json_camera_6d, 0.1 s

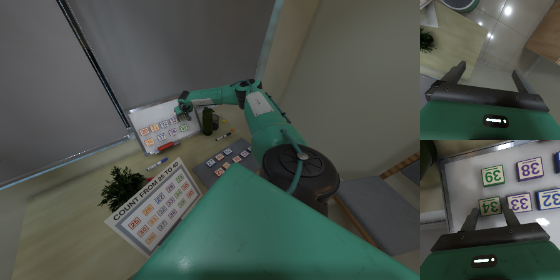R -191 -164 972, -26 31 91, -83 41 -38, 57. L -663 250 4, 0 70 71, -64 55 -54, 110. Base. Head -50 45. Camera 1484, 0 -70 -71
{"right": {"position": [-0.191, -0.164, 0.972], "rotation": [0.492, 0.858, -0.145, -0.830, 0.412, -0.377], "gripper": 0.057}, "left": {"position": [-0.663, 0.250, 0.004], "rotation": [0.768, 0.456, -0.449, -0.640, 0.546, -0.540], "gripper": 0.110}, "base": [0.000, 0.000, 0.000], "head": [-0.876, 0.790]}

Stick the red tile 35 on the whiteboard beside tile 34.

{"right": {"position": [-0.189, -0.164, 0.969], "rotation": [0.492, 0.858, -0.145, -0.829, 0.412, -0.377], "gripper": 0.066}, "left": {"position": [-0.663, 0.250, 0.004], "rotation": [0.768, 0.457, -0.449, -0.640, 0.546, -0.540], "gripper": 0.110}, "base": [0.000, 0.000, 0.000], "head": [-0.875, 0.790]}
